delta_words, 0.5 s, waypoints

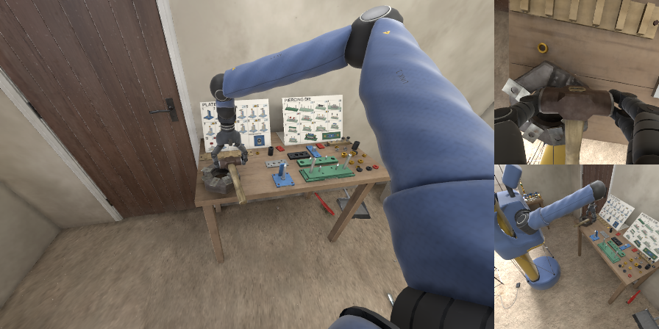R -85 499 652, 0 100 -1, 96 1 28, 110, tips 0 -67 177, 15 65 179, -15 65 179. Base. Head -14 38. Camera 1383, 0 62 78, 100 0 0

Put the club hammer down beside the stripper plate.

R up 36 tipaway 0 close 15t500530499i500476500m500476500 B500500500
